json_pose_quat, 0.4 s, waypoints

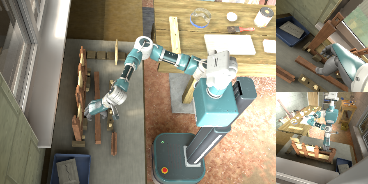R 616 38 200, -1 0 -100, 99 12 -1, 52, tips 15 13 124, 21 80 125, 4 80 125, -13 81 122, -28 83 109. Base. Camera 559 686 1615, -10 -49 -86, -99 3 10
{"arm": {"position": [0.616, 0.038, 0.200], "rotation": [0.004, -0.665, -0.747, 0.004], "gripper": 0.052, "thumb": [0.015, 0.013, 0.124], "index": [0.021, 0.080, 0.125], "middle": [0.004, 0.080, 0.125], "ring": [-0.013, 0.081, 0.122], "little": [-0.028, 0.083, 0.109]}, "base": [0.000, 0.000, 0.000]}

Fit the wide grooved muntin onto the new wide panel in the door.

{"arm": {"position": [0.525, 0.124, 0.103], "rotation": [0.000, -0.663, -0.748, 0.005]}}
